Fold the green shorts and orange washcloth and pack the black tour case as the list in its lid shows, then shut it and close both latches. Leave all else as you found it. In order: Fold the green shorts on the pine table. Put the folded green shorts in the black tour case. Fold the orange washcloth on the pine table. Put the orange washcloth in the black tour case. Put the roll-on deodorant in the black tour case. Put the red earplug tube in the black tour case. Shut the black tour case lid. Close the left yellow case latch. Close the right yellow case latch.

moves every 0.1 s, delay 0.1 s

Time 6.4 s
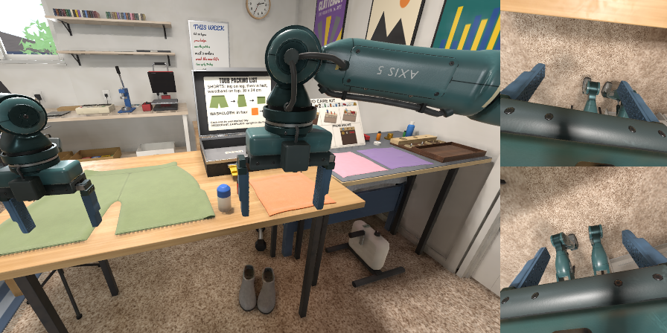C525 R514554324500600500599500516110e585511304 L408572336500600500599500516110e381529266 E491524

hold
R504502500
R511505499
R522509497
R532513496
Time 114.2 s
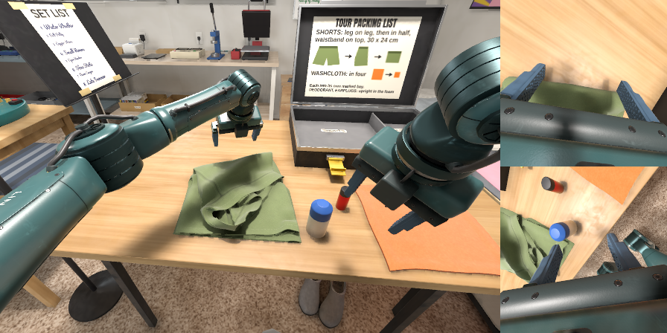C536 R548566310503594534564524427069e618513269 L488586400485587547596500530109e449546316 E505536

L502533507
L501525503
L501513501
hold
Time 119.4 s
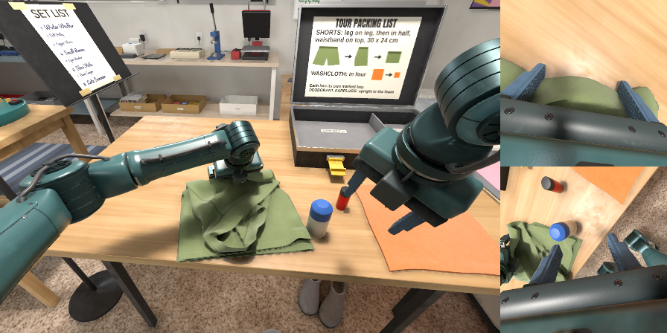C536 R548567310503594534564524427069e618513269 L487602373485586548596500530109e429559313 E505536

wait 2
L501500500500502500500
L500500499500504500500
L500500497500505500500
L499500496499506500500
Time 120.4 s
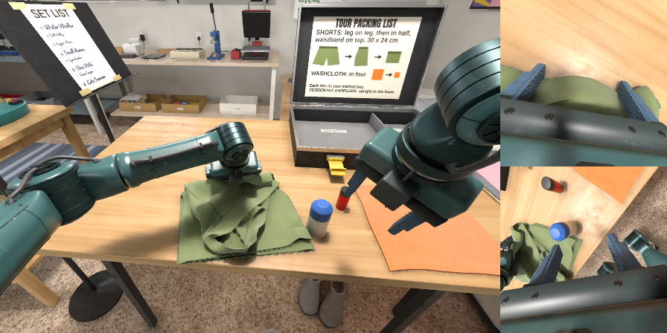C536 R548567310503594534564524427069e618513269 L487602372492587549599500517109e425559312 E505536

L499501496500507500500
L499500496500507500500
L500500496500508500500
L500500496500508500500
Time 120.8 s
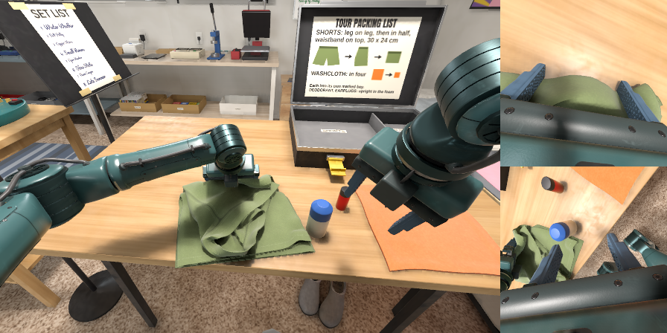C536 R548567310503594534564524427069e618513269 L487602370497587550600500506109e421560311 E505536

L499500496499508500500
L499500496499507500500
L500500496500507500500
L500500496500507500500
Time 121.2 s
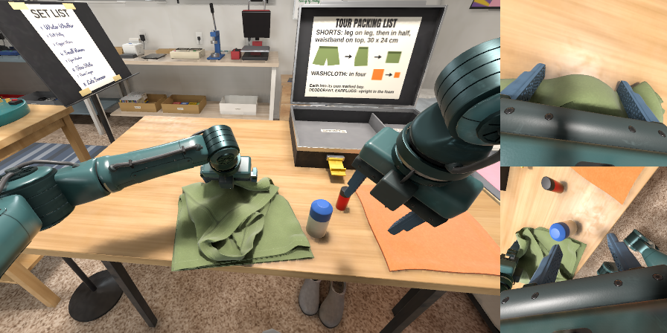C536 R548567310503594534564524427069e618513269 L487602368502587549600500495110e418560309 E505536

L499500497500506500500e493497498
L499500498500505500500
hold
L500500499
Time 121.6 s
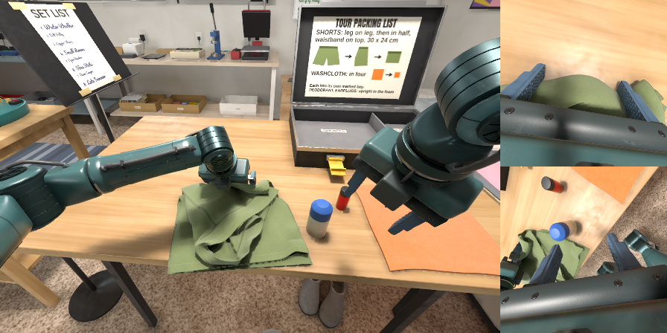C536 R548567310503594534564524427069e618513269 L487602367507587549599500486110e415559309 E505536

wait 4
L500500499500501500500
L500500498500503500500
L500500496500505500500
L500500495500507500500
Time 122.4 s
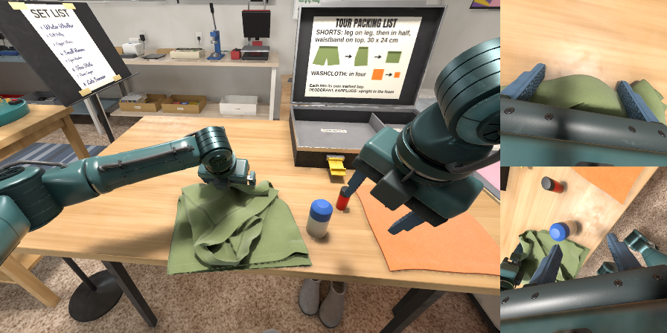C536 R548566310503594534564524427069e618513269 L487602367508587549599500484110e414559308 E505536

L500500494500508500500
L499500494500508500500
L500500494500508500500
L500500495500508500500
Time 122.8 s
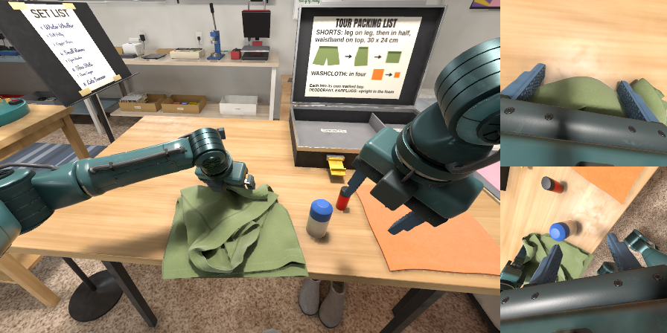C536 R548566310503594534564524427069e618513269 L487602364513587548596500474110e411559307 E505536

L499500495500507500500
L499500494500507500500
L500500494500508500500
L500500495500508500500
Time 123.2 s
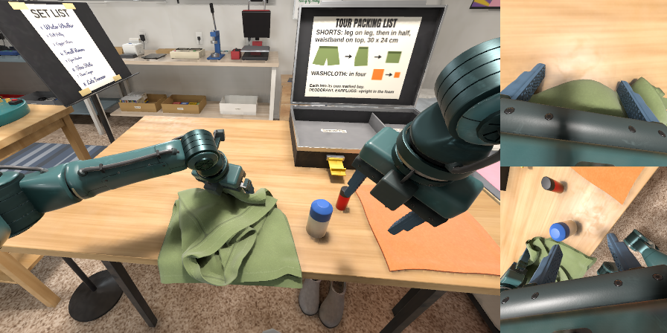C536 R548566310503594534564524427069e618513269 L486602362518587546593500463110e408559305 E505536

L500500496500506500500
L500500497500504500500
L500500498
hold
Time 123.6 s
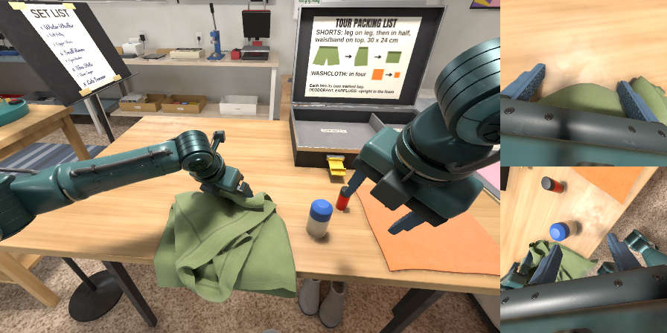C536 R548566310503594534564524427069e618513269 L487602360523587545589500455110e406559304 E505536

hold
hold
hold
hold
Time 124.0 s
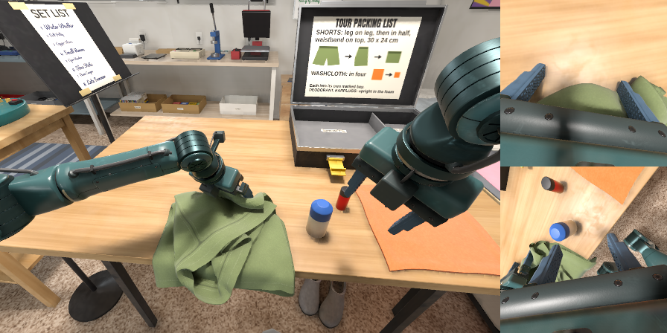C536 R548566310503594534564524427069e618513269 L486602360523587545589500455110e406559304 E505536

hold
hold
hold
hold
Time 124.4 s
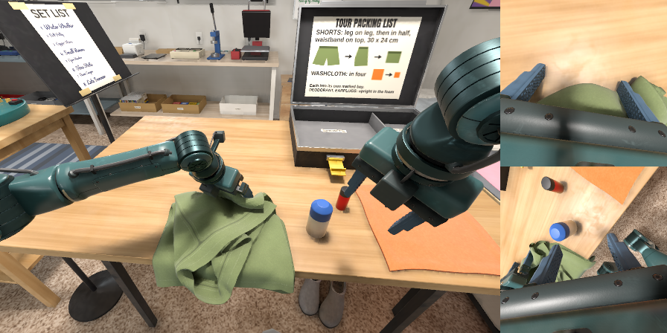C536 R548566310503594534564524427069e618513269 L486602360523587545589500455110e406559304 E505536

hold
hold
hold
hold
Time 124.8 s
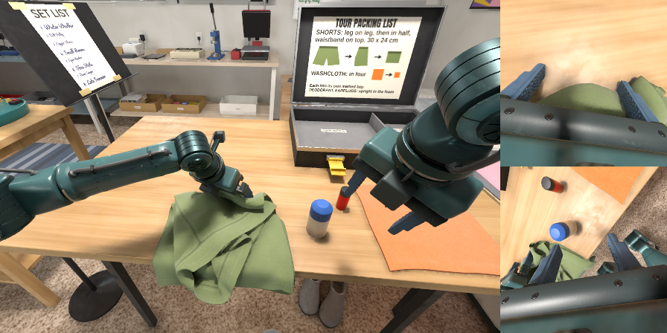C536 R548566310503594534564524427069e618513269 L486602360523587545589500455110e406559304 E505536

hold
hold
hold
hold
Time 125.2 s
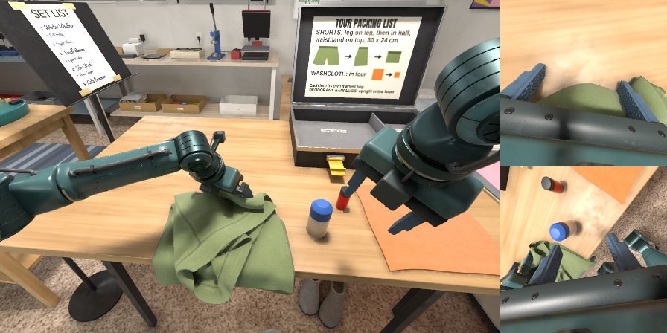C536 R548566310503594534564524427069e618513269 L486602360523587545589500455110e406559304 E505536

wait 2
L502497507
L504493513
L504483510
L501474504e504486505
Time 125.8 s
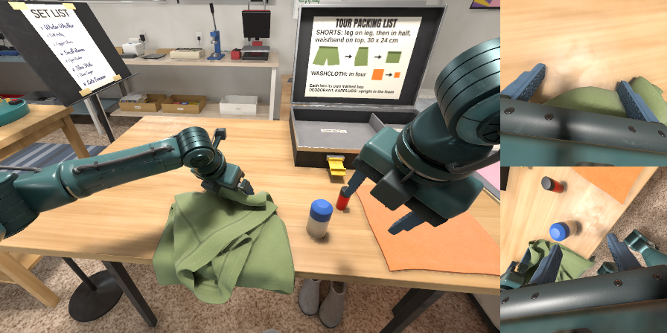C536 R548566310503594534564524427069e618513269 L487601363523587544589500455109e408559305 E505536

L498467501e499481503
L497464500500501501496
L495468500502503504500
L493473500503506507492
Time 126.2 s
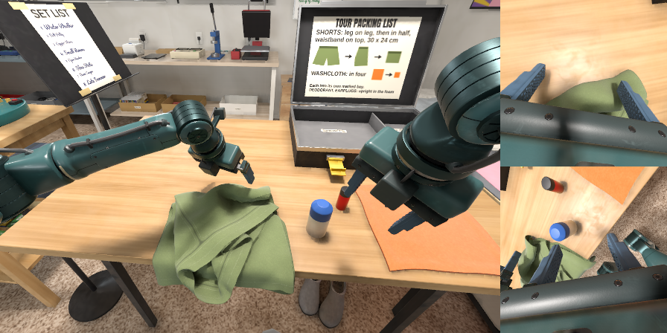C536 R548566310503594534564524427069e618513269 L487588364523587544589500454107e408552307 E505536

L489477500504508509500
L486479500505509510495
L482481500506509511500
L478482500506509511494
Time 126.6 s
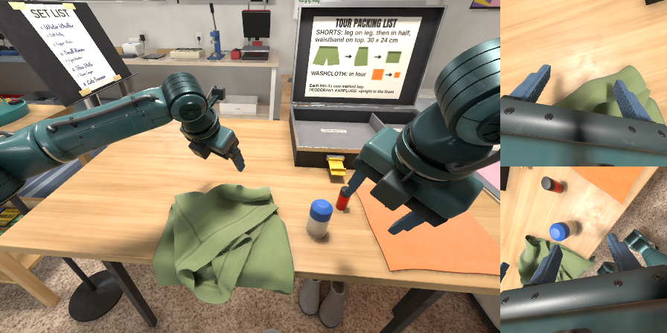C536 R548566310503594534564524427069e618513269 L483577364517586547583514445094e407546307 E505536

L475483500505509511500
L473485500505509511494
L470488500506509511500
L468491500505508510500
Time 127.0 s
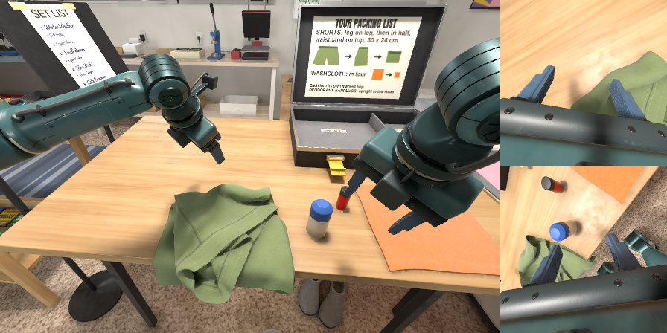C536 R548567310503594534564524427069e618513269 L471569364509584553569533436082e399541302 E505536

L473494500504506508500
L481497500503505506500e488496490
L490499500e493497494
L497500500500501501497e498498498
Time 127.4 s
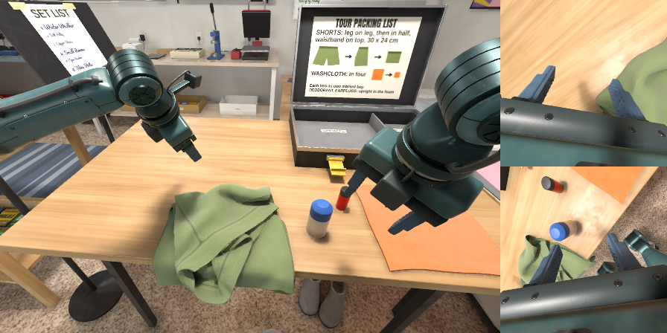C536 R548566310503594534564524427069e618513269 L461567363505582557559544432082e394540298 E505536

hold
L500500500
hold
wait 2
B497501500
